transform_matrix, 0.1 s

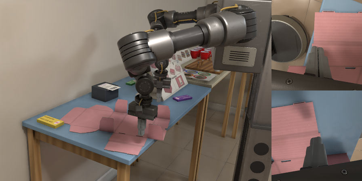R 372 -149 71, 0 0 -100, -100 -6 0, 0. L 386 251 71, 0 0 -100, 97 -23 0, 0. Base. Camera 203 1336 629, 18 -93 -33, -98 -21 5
right matrix: 0.062 -0.998 0.000 0.372 -0.998 -0.062 0.001 -0.149 -0.001 0.000 -1.000 0.071; gripper: 0.000
left matrix: 0.233 0.972 0.004 0.386 0.972 -0.234 0.002 0.251 0.003 0.004 -1.000 0.071; gripper: 0.000
base: 0.000 0.000 0.000

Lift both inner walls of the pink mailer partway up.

right matrix: -0.087 -0.996 0.000 0.388 -0.996 0.087 0.001 -0.178 -0.001 0.000 -1.000 0.068
left matrix: 0.234 0.972 0.005 0.412 0.972 -0.234 0.002 0.288 0.004 0.005 -1.000 0.067; gripper: 0.005
